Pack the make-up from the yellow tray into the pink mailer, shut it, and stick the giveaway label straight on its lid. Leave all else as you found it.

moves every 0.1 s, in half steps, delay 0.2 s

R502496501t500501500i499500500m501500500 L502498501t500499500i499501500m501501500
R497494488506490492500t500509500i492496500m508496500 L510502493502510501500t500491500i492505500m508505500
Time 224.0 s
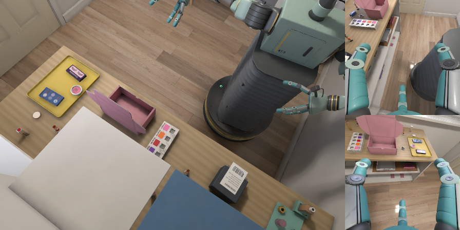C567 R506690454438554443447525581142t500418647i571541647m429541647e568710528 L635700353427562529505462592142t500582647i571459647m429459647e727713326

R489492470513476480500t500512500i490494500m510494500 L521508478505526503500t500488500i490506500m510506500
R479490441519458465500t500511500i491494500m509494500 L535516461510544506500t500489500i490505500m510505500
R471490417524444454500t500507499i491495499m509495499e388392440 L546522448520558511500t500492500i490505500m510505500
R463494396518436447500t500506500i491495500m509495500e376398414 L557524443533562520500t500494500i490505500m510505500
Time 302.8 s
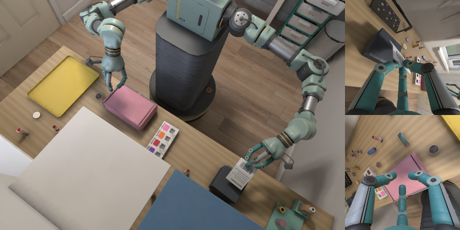C567 R451713372489588454519547586030t500477647i520512646m480511647e424696450 L593715290427550453458413473000t500509646i506497646m494497646e661683384

L442498537489522520500
L426500546486528525500
L411500552488536524500
L404500556491540521500
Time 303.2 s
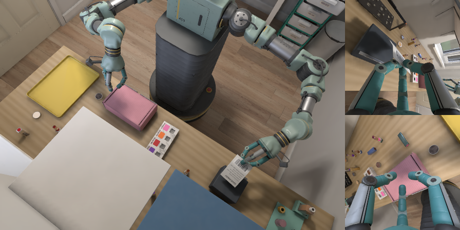C567 R451713372489588454519547586030t500477647i520512646m480511647e424696450 L585715294419541458463409481000t500509646i506497646m494497646e661684384

L398498558496544514500
L394496559496548507500
L391496562499550502500e446532447
L391496562499550502500e438528443
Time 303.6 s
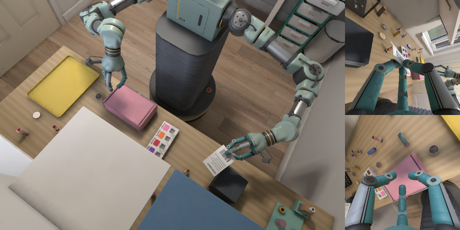C567 R451713372489588454519547586030t500477647i520512646m480511647e424696450 L569715304408532477469405492000t500509646i506497646m494497646e657689379

L391496562500550500500
L391496562500550500500
L389498562500550500500
L389498562501550502500
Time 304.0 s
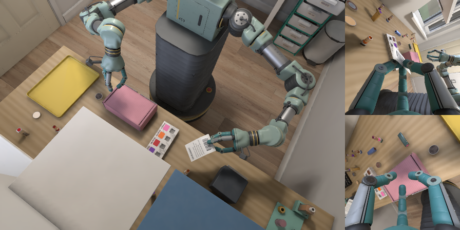C567 R451713372489588454519547586030t500477647i520512646m480511647e424696450 L552715314405531503469405501000t500509646i506497646m494497646e647693371

L389498562501550502500
L388496560498550501500
L388496560498550501500
L387496563498550501500
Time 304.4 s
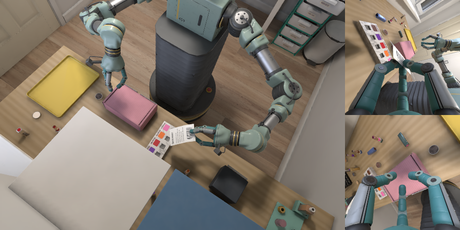C567 R451713372489588454519547586030t500477647i520512646m480511647e424696450 L534715324409531529471405509000t500509646i506497646m494497646e633697362

L387498563500550500500
L387498563502548499500
L385500563501544498500
L385500565503538497500e360490475
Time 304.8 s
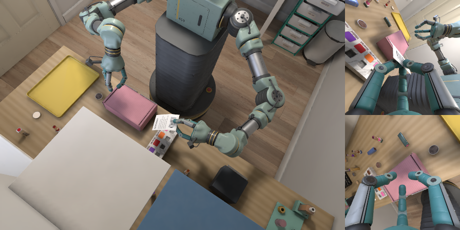C567 R451713372489588454519547586030t500477647i520512646m480511647e424696450 L516715334421531553475405517000t500509646i506497646m494497646e613699354

L384502568504532493500e363492484
L384504568507526490500e365490492
L384506568507522490500
L387508565507520490500
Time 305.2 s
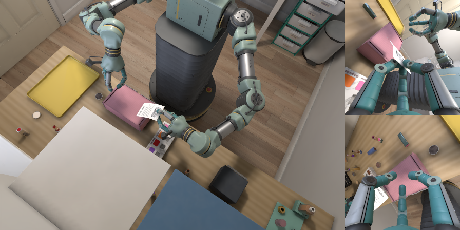C567 R451713372489588454519547586030t500477647i520512646m480511647e424696450 L498716345434531568475405520000t500509646i506497646m494497646e591697351

L398512560506516492500
L411516554504514493500
L433518542
L453516532
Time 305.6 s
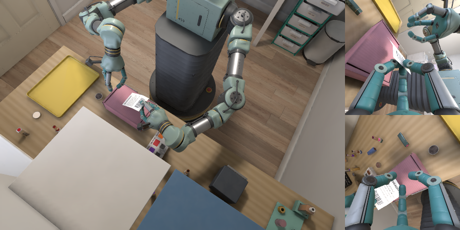C567 R451713372489588454519547586030t500477647i520512646m480511647e424696450 L482718355443532576472406518000t500509646i506497646m494497646e572697353

L476512519
L491506511
hold
L501498504500500500500
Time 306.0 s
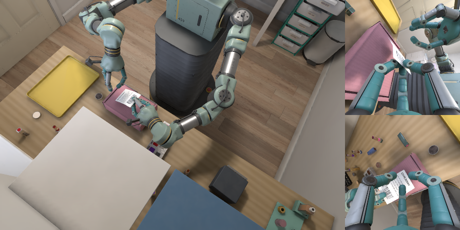C567 R451713372489588454519547586030t500477647i520512646m480511647e424696450 L475721358444532577472406519000t500509646i506497646m494497646e566698355

hold
hold
hold
hold
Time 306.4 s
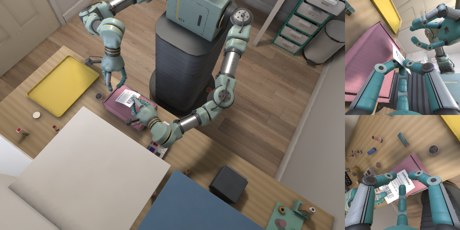C567 R451713372489588454519547586030t500477647i520512646m480511647e424696450 L475721359444532577472406519000t500509646i506497646m494497646e566698355

hold
L505496503
hold
L505498503
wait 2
R508506498 L503504503498500499500
R517514493 L505512503495498495500
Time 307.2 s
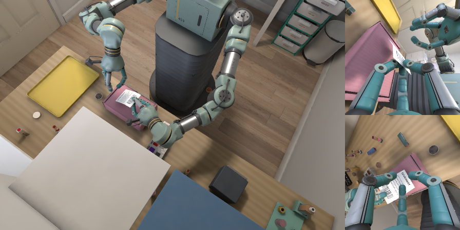C567 R451713372489588454519547586030t500477647i520512646m480511647e424696450 L476721358444532577472406519000t500509646i506497646m494497646e566698355

R526526489 L504522501490498493500
R531534485 L506528500487498491500
R533536483 L506532500484498486500
R533538483 L506530500481500478500
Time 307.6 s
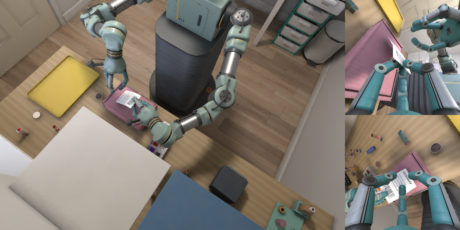C567 R454716370489588454519547586030t500477647i520512646m480511647e426698448 L476724358445537575469408522000t500509646i506497646m494497646e567698355

R529538486 L506528500480500472500
R527536486 L506524500479500469500
R524536489 L506522500478500467500
R524534489e525540487 L504518501479500469500
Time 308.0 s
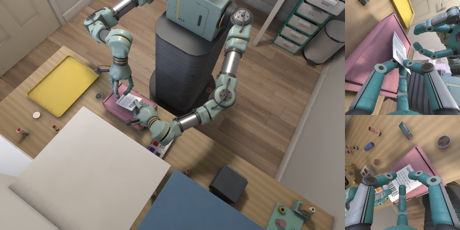C567 R459723367489588454519547586030t500477647i520512646m480511647e429703445 L477730357451551570457415531000t500509646i506497646m494497646e566695354

R520530490 L505516503482500472500
R518526491 L503512503485500475500
R511516495
L503500503493500491500
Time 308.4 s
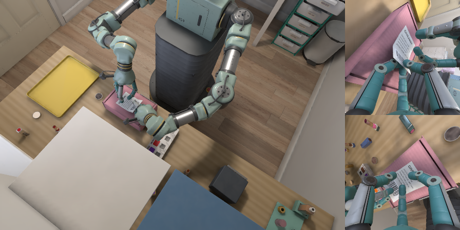C567 R462728365489588454519547586030t500477647i520512646m480511647e432708443 L478734357460565564444427540000t500509646i506497646m494497646e563690354

hold
hold
hold
hold
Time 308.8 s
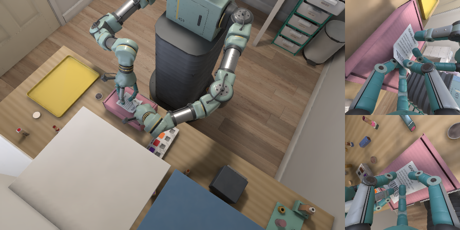C567 R463730365489588454519547586030t500477647i520512646m480511647e433709443 L478734357463569562442430542000t500509646i506497646m494497646e562689355

hold
hold
R502496501
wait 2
L503498503500498500500
L503498503500496500500
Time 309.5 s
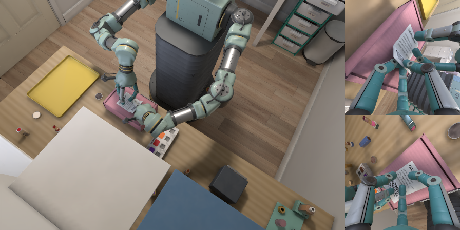C567 R463730365489588454519547586030t500477647i520512646m480511647e433709443 L478734357462569562442430542000t500509646i506497646m494497646e562689355

L504498505
L504498505500496500500
hold
hold
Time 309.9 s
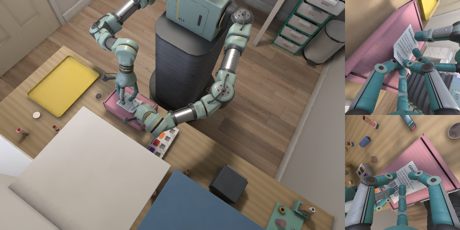C567 R463730365489588454519547586030t500477647i520512646m480511647e433709443 L478734357461569562441430541000t500509646i506497646m494497646e563689354

hold
hold
L504498505500498500500
L504496505500496500500
